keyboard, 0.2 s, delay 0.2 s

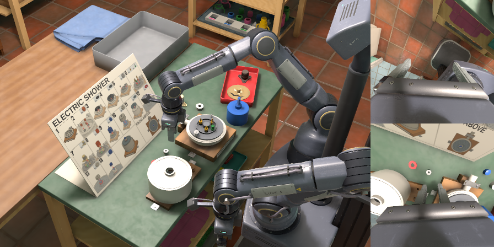R -46 1184 1131, 0 100 0, 19 0 98, 28. L 104 1165 720, 0 100 0, 14 0 99, 110. Base. Camera 1277, 0 71 71, 100 0 0

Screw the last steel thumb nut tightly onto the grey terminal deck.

R> a6 f16 s2 q11
